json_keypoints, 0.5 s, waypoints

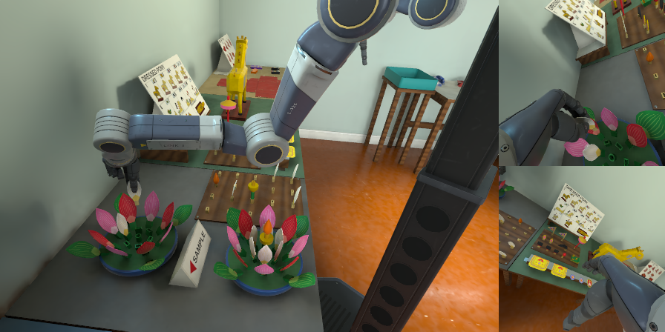R 362 -400 401, 0 0 -100, 91 42 0, 96, tips 15 -12 123, 21 106 124, 4 106 125, -13 107 122, -28 104 102. L 478 432 157, -1 0 -100, -93 36 1, 0, tips 15 -39 124, 23 -54 126, 6 -55 125, -10 -40 63, -21 -39 57. Base. Camera -132 666 604, 57 -63 -53, -72 -69 5
{"right": {"points": [361.9, -399.4, 520.8, 309.5, -424.1, 400.8, 414.6, -375.1, 400.8], "thumb": [15.0, -12.1, 123.1], "index": [21.1, 105.7, 124.2], "middle": [4.0, 106.3, 125.3], "ring": [-12.5, 106.7, 121.6], "little": [-28.1, 104.4, 102.2]}, "left": {"points": [479.3, 431.9, 276.7, 469.1, 435.6, 156.8, 487.9, 428.5, 156.7], "thumb": [15.0, -39.1, 124.1], "index": [23.5, -53.5, 125.7], "middle": [5.9, -54.7, 125.2], "ring": [-9.8, -40.2, 62.9], "little": [-21.5, -39.5, 56.5]}, "base": [0.0, 0.0, 0.000]}

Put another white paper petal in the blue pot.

{"right": {"points": [361.7, -399.8, 520.7, 309.3, -424.5, 400.7, 414.4, -375.5, 400.8], "thumb": [14.9, -12.0, 123.1]}, "left": {"points": [468.4, 445.7, 226.6, 457.5, 451.8, 106.8, 475.9, 442.5, 106.4], "thumb": [14.8, -41.4, 123.2], "index": [23.8, -51.8, 125.7], "middle": [5.9, -53.9, 124.8], "ring": [-9.9, -40.8, 62.4], "little": [-21.1, -39.4, 56.8]}, "base": [-0.1, 0.0, 0.000]}
